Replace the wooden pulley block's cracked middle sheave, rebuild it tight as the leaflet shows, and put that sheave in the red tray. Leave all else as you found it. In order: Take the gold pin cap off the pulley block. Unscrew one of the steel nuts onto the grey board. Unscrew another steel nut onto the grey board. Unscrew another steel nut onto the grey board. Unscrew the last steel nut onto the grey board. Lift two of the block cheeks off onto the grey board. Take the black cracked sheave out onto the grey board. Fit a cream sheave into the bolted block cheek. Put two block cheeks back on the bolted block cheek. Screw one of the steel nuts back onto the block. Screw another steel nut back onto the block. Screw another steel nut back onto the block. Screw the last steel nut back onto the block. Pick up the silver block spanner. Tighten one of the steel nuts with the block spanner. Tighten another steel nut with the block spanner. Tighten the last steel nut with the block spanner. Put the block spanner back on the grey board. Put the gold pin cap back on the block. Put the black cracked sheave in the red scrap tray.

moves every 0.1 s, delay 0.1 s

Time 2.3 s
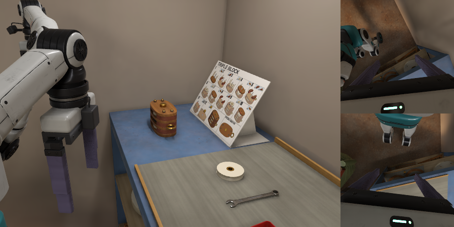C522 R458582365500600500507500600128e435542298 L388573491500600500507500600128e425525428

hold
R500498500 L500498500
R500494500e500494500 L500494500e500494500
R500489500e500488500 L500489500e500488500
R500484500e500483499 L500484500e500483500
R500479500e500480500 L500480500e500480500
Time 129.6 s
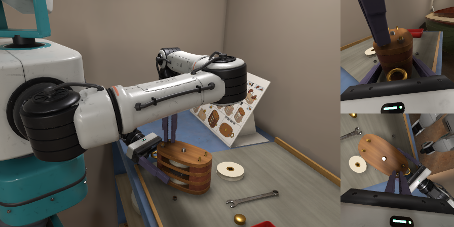C522 R501603453500600500401500515012e528533383 L509626442577531444441500419098e402567513

hold
hold
R500500500500504500500
R500500500500524500500
R500500500500546500500
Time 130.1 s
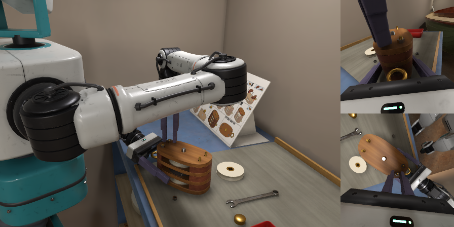C522 R501603453500600500402500522022e528532383 L509626442577531444441500419098e402567513

R500500500500556500500e499493500
R500500500500557500500
R500500500500557500500
R500500500500558500500
R500500500500558500500
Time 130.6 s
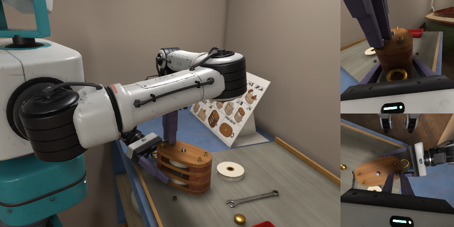C522 R502603453500600500470500595022e527530383 L509626442577531444441500419098e402567513

R500500500501557500500
R500500500501557500500
R500500500500558500500e499493499
R500500500500558500500
R500500500500557500500
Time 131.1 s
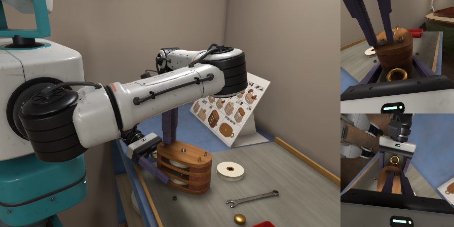C522 R502603453500600500571500570022e527527383 L509626442577531444441500419098e402567513

R500500500500557501500
R501500500500557500500
R501500500500557500500e498491500
R500500500500558500500
R500500500500558500500
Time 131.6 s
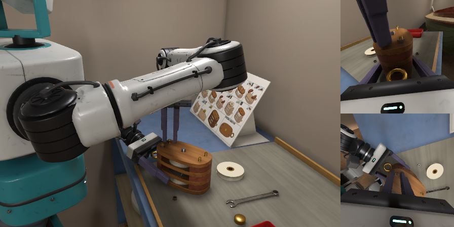C522 R502603453500600500595500469022e526523383 L509626442577531444441500419098e402567513

R500500501500557500500
R500500500500557500500
R500500500500557500500
R500499500500557500500e496488501
R500500500500558500500
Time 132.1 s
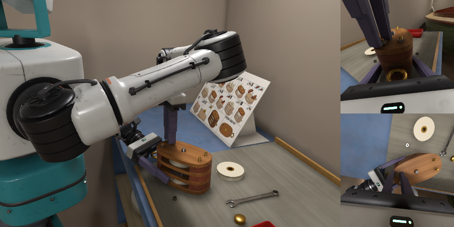C522 R502603453500600500506500400022e525519383 L509626442577531444441500419098e402567513

R500500500500558500500
R500500500499553500500
R500500500500533500500
R500500500500512500500
hold
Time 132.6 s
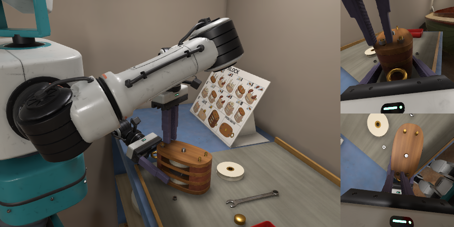C522 R501603453500600500438500422022e523516384 L509626442577531444441500419098e402567513

hold
R500500500500499500478
hold
hold
hold
